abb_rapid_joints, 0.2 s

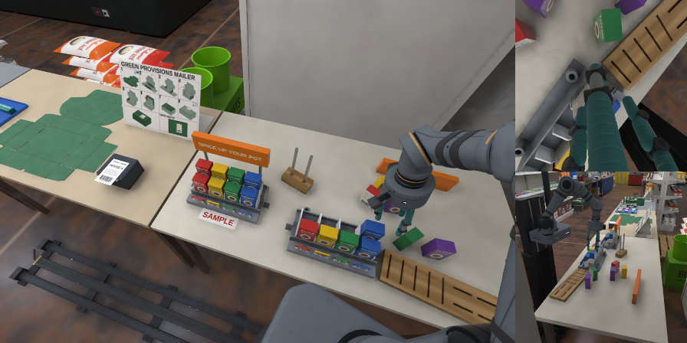R joints 48 -84 27 109 -32 61 25, 456 17 182, 4 -24 -97, 9 -97 24, 62. Torso joints 792. Base. Camera 2 208 817, 50 31 -81, 52 -85 0
MoveAbsJ [48.0,-84.3,26.5,109.3,-32.4,60.6,25.4], vmax, fine, tool0;
g_MoveTo 62.0;
Set_torso [792.4];
Set_base [0.0,0.0,0.0];

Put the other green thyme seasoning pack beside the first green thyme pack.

MoveAbsJ [51.2,-80.3,26.5,108.8,-28.9,57.5,18.8], vmax, fine, tool0;
Set_base [0.0,-0.1,0.0];
